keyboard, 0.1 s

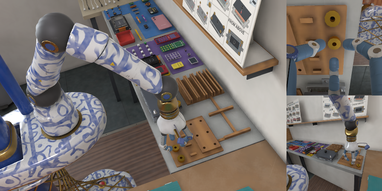R -27 799 606, 1 100 -1, -97 1 25, 34, tips 0 -25 146, 21 12 146, -22 12 147. Base. Camera 1695, -12 68 73, 99 17 0

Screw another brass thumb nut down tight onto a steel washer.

> f5
